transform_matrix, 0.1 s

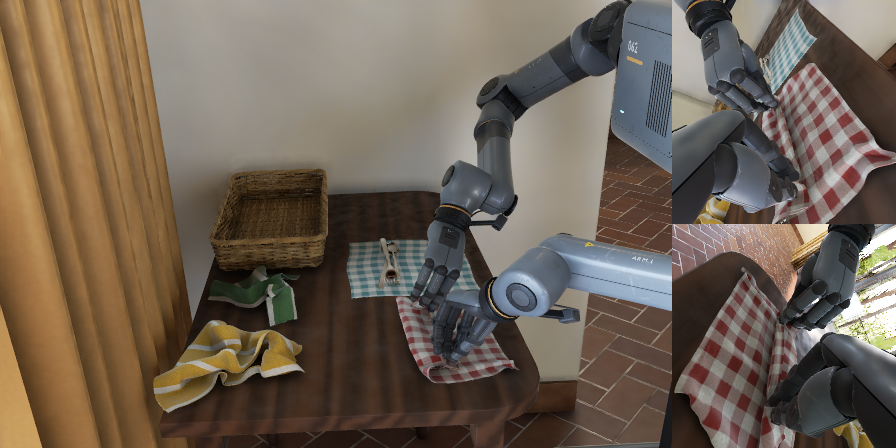R 474 20 37, 38 0 -92, 17 98 7, 0, tips 15 41 124, 24 52 125, 6 48 124, -13 48 121. L 459 169 32, 37 -1 -93, -21 97 -10, 0, tips 15 -41 124, 24 -53 126, 6 -48 125, -13 -48 121. Base. Camera 647 1064 648, -1 -92 -40, -100 3 -4
right matrix: -0.909 0.168 0.382 0.474 0.182 0.983 0.001 0.020 -0.375 0.071 -0.924 0.037; gripper: 0.000; thumb: 0.015 0.041 0.124; index: 0.024 0.052 0.125; middle: 0.006 0.048 0.124; ring: -0.013 0.048 0.121
left matrix: -0.903 -0.214 0.373 0.459 -0.236 0.972 -0.014 0.169 -0.359 -0.101 -0.928 0.032; gripper: 0.000; thumb: 0.015 -0.041 0.124; index: 0.024 -0.053 0.126; middle: 0.006 -0.048 0.125; ring: -0.013 -0.048 0.121
base: 0.000 0.000 0.000

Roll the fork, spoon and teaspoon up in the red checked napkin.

right matrix: -0.908 0.170 0.382 0.475 0.182 0.983 -0.003 0.018 -0.376 0.067 -0.924 0.036; thumb: 0.018 0.045 0.121; index: 0.024 0.052 0.124; middle: 0.006 0.055 0.124; ring: -0.013 0.056 0.121
left matrix: -0.903 -0.215 0.373 0.459 -0.236 0.972 -0.011 0.171 -0.360 -0.098 -0.928 0.031; thumb: 0.018 -0.045 0.121; index: 0.024 -0.052 0.124; middle: 0.006 -0.054 0.124; ring: -0.013 -0.055 0.121
